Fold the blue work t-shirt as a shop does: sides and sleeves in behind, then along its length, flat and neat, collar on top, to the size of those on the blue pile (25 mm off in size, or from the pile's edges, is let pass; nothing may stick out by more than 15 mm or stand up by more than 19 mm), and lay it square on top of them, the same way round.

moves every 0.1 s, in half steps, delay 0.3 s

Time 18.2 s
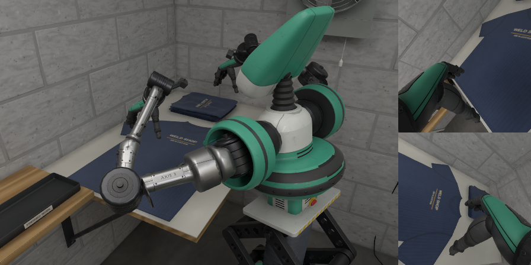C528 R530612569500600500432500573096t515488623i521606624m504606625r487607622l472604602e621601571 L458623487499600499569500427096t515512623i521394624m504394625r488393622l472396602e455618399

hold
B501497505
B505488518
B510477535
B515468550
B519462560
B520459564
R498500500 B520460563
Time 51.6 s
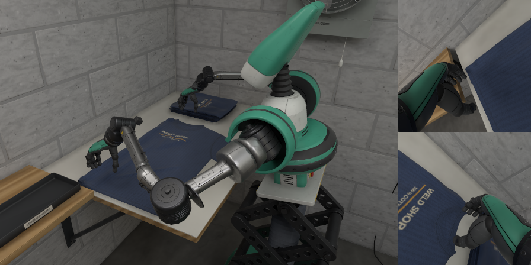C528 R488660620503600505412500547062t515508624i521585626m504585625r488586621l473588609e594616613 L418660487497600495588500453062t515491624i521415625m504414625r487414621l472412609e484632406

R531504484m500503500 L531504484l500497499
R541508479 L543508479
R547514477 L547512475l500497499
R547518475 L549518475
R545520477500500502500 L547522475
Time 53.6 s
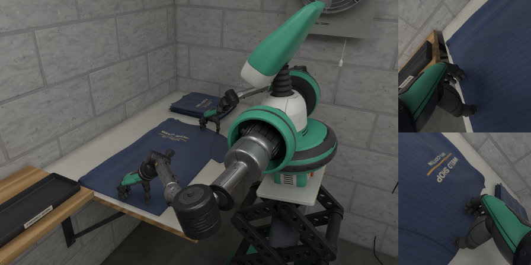C528 R516683606502600505412499547068t515506624i521588626m504588625r488589621l473589609e618614609 L447684472497600496588501453068t515495624i521412625m504412625r487411621l473410609e500620384

R500502502 L500502500
R498504504 L500504500
R498506504 L500506498
R500506504 L500506498
R500506504 L500506500
R498506504 L502506500
hold
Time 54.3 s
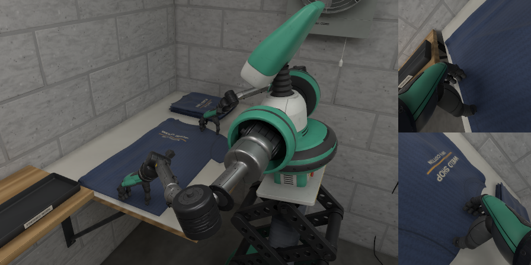C528 R515684606502600505412499547068t515506624i521588626m504588625r488589621l473589609e618615609 L447685472497600496588501453068t515495624i521412625m504412625r487411621l473410609e500620384

R500502502
Ri500501500 L500502500i500499500
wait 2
Li500500501
R500504500 Lt501500501
Rt501500500
hold
Li500498500r500501500l499500500
Rm500501501 Lt500495500i500501500m500502500r500504500l500503500
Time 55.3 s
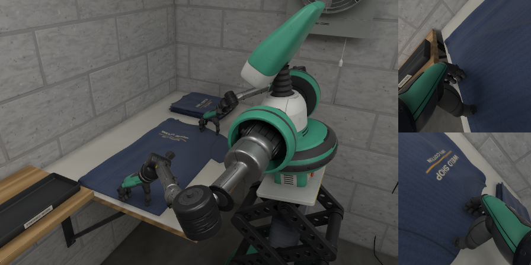C528 R515685607501600506412499547069t515505624i521588626m504588625r488589621l473589609e617615610 L447685472496600496588501453068t515495625i521412626m504411625r487411621l473410609e500621384

Rt500504500i500498499m500497500r500497500l500497500 Lt501486500i500505500m500504500l500503500
R498504502t500509500i500492500m500492500r500492500l500491500 L496504502t502471496i499513499m500508499
R494504504t500513500i500488500m500488500r500488500l500487500 L494504504t503458490i499522498m500512498r500502500l499499499
R492504504t500513500i500487500m500488500r500488500l500489500 L492504504t504461487i499524496m500516498r500507500l499503498
R492504504t500511500i500489500m500490500r500494500l500495500 L492502504t503472488i500523495m500518498r500512500l499508498
R494506504t500503500i500495500m500495500r500495500l500498500 L492502502t501488495i500516496m500515498r500516500l499513498
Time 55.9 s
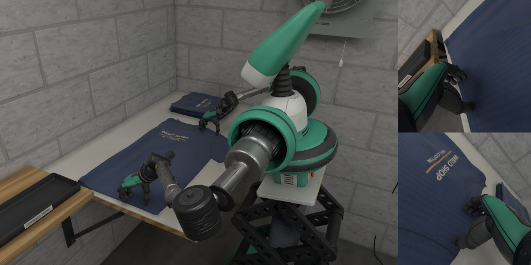C528 R515685607501600506412499547065t515507624i521586625m504586625r488586622l473585609e617615610 L447685472497600496588501453053t515483625i521416626m504415625r487415621l474417611e500621384

R494506504t500503500i500497500m500497500 L492500502t499499501i500510498m500509499r500514500l499512499
R494506504t500503500 L494500504t499504503i500507499m500505500r500511500l500510500
R492504504t500504500i500499500 L492502504t498508505i500504500m500503501r500507500l500507500
R492504504t501507499i500497499m500498499r500496500l500496500 L492502504t498509505i500502500r500505500l500505500
R492506504t502521495i500490498m500494498r500493500l500494500 L492502504t498509504l500503500
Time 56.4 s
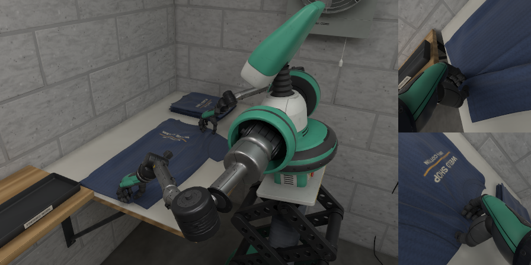C528 R513685608502600505412499547040t515517624i521572625m504573625r488573622l473574609e616616610 L445686473497600496588501453001t518451616i520435624m504435623r487431622l472429609e499623385

R494504504t503530491i499485496m500491497l500494500 L492502504m500501500r500503500l500503500
R494504504t502521494i499489498m500493499r500495500l500496500 L492502504t499504502i500499501
R492502504t500505500i500495500r500496500l500495500 L492502502t499504501i500498501m500500501
R492500504t499495503i500499501m500499501r500495500l500495500 L492502502r500501500l500501500
Rt499494503m500499501r500495500l500495500 Lm500501501r500502500l500502500
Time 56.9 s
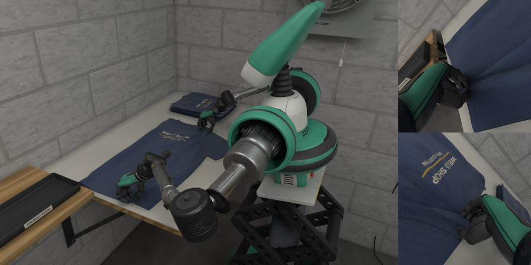C528 R511686609502600505412499547014t516536621i521563623m504566623r488567622l472569609e614616610 L443686474497600496588501453009t516463622i520439624m504438624r487440622l472438609e499625386

Rt499494502i500500501m500498501r500495500l500496500
Rt499494502i500501501l500497500
Rm500499501r500497500l500497500 Lt500501501
Rt500496502 Lm500499500
Rt500498501l500498500
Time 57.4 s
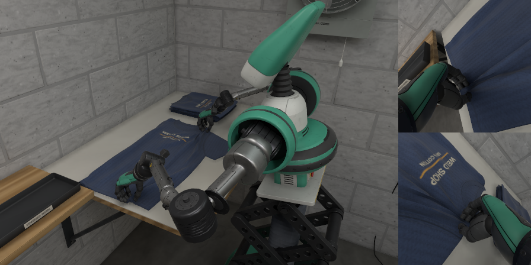C528 R510686610502600505412499547009t516536622i520559624m504562624r488560622l472562609e613617611 L442686475497600496588501453013t515467624i520438624m504439625r487442622l472440609e498626387

Rt501509497i500495499m500496499r500499500 L498502500t501489497i500505499m500503499
Rt502524491i500487496m500492497r500499500 Lt503475490i500512496m500507497
R498504500t504535482i499481492m500489495l500499500 Lt505464481i500519493m501511496r500501500
Rt504530484i499482492m500491496r500498500l500498500 Lt504468482i499517493m501510496l500501500
Rt504529484m501491496 Li499517493
R500502502t505529484i501480492m501490496r500497500l500498500 L498502500i499518493m500510496r500502500l500502500
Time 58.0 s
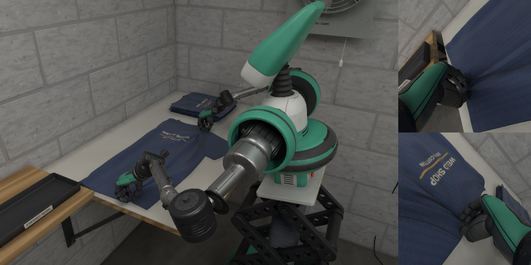C528 R510686610502600505412499547004t516539621i521557624m504558624r488557622l472558609e613617611 L441686475497600496588501453003t516460622i521441624m504441624r487443622l472441609e498626387

Rl500498500 Lt504468482i500519493
R498502502500500500500t505530483i503479491m500490496r500497500 L498500502m500511495r500502500l501502500
Ri504478491m500490496l501498500 L498502502t504467481i497519492r500502500l501502500
R498502502 L498502502i497520492m501512496
Rt506531483m501489496r500498500l500498500 L498502502
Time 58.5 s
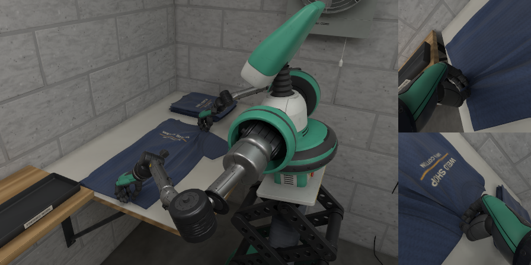C528 R510685610501600505412499547001t515541621i516557624m504556624r488554622l472556609e613617611 L441686475496600496588501453002t517459622i523442624m504442624r487445622l472443609e498626387

R498502502t506532482i503478490 Lm501511495l500501500
Rr500498500l500498500 L498502500t505465480i501521491m500511495r500501500l500501500
Rt505533482i502477490m501489495r500498499
Lm500511495r500501500l500501500
R500504500m501488494l500499500 Lm501512495r500501500l500501500
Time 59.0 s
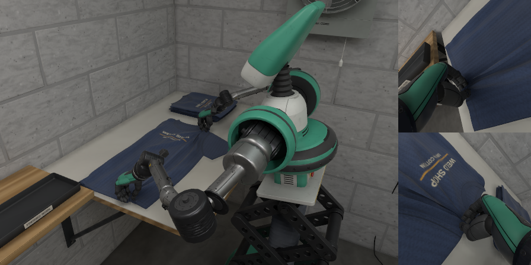C528 R509685610501600505412499547000t515541622i518557625m504555625r488552622l472553609e613617611 L441685475496600496588501453001t516459622i519442625m505444625r487447622l473445609e498627388

Rt504534481i499476489m501488494r500498500l500499500 Lm501512494
Ll500501500
R500502502 L500500502r500501500
R500496502 L498494502
R500486504i500475489m501488494l500499500 L498484502
R498476504 L496474502
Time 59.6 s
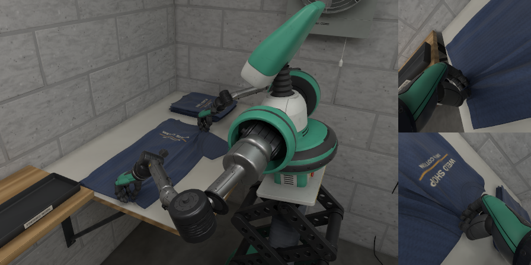C528 R509685610501600505412498547000t516541622i520557626m504554625r488550622l472551609e612617611 L441685475496600496588501453001t517459623i522442625m504444625r487448622l473446609e498626388

R496466502t504534480 L494464502i497522490
R494458502t504535480i499475488m501487494r500499500 L492458502t503464479
R492452504500500498500 L490454505498500498500
R490450507 L488450505
R489448509t504536480i497475488r500498499l500499500 L486448507m500513494
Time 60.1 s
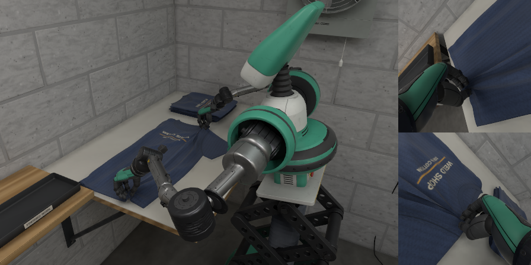C528 R509680611501600505412499547000t516541622i520556626m504554625r488549622l472550609e613616611 L440680476496600496588501453001t517459623i522442625m504444625r487449622l473447609e497625388

R489448509 L486448507
R487448509 L484448507e485496513
R483450511t503536479i497474488m500486493r500499500 L480448507
R481450513e482488505 L479450509l500501500
R479450513 L477450509
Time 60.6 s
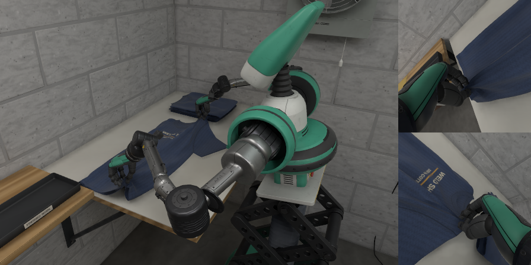C528 R506667612502600505412499547000t518541623i522557626m504554626r487548622l472549609e612614611 L437667477497600495588500453001t517459623i522442625m503444625r487449622l473447609e495625390

R475450514t504537479i498472487 L475452512
R475454516 L475452514
R473456518m504487494 L473454514
R471456518t504538478 L471456514
R469460518 L469460516
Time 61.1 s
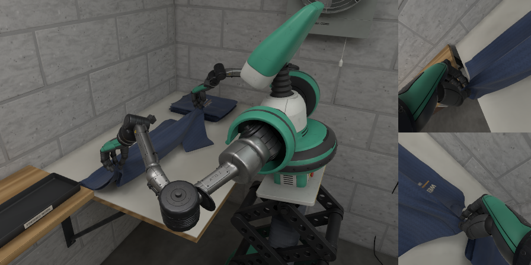C528 R501653615502600505412500547000t516541623i520557627m501552625r487547622l472549609e606612612 L431654480497600495588500453000t517459623i522442625m502445625r487449622l473448609e489626396

R467460520502500500500 L467460516
R465462520m502486492 L465462516
R465462520 L463462518
R463464520 L463464520
R463464520 L463466520
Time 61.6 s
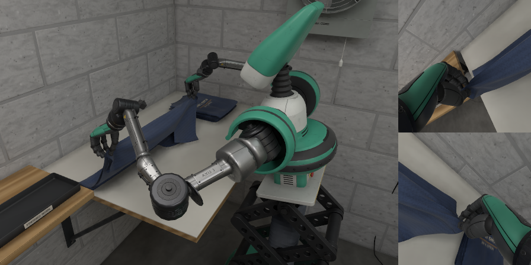C528 R493642620502600505412500547000t517540624i522556627m503553626r487547622l472549609e597611613 L422642484498600495588500453000t517459623i522442625m502445625r487449622l473448609e482627406

R463466520 L461468518
R463468522 L461468518
R463472520 L463470518
R465474520 L465474518
R469478518 L469478516
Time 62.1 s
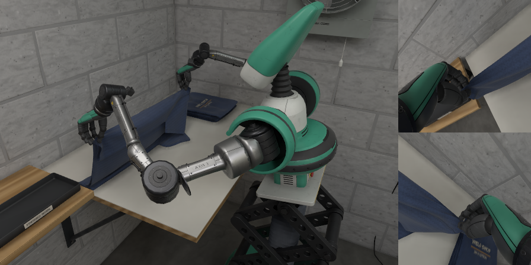C528 R483633626503600504412500547000t517540624i522556627m502552626r487547622l472549609e585609613 L412633489498600495588500453000t517459623i522442625m502445625r487449622l473448609e476624418

R475482516 L475482512
R483486511 L480486507
R488490507 L488492505
L494494502
hold
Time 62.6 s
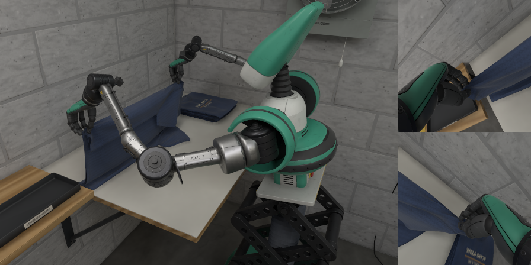C528 R474627631503600504412501547000t517540624i522556627m502552626r487547622l472549609e574606610 L403627494498600495588499453000t517459623i522442625m502445625r487449622l473448609e472620428

hold
hold
R500498500
hold
hold
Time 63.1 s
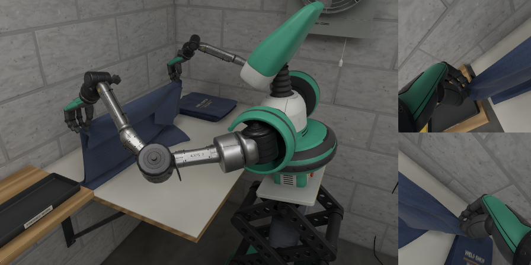C528 R472626631503600504412500547000t517540624i522556627m502552626r487547622l472549609e572606610 L401626495498600495588500453000t517459623i522442625m502445625r487449622l473448609e472619430

hold
hold
hold
hold
hold
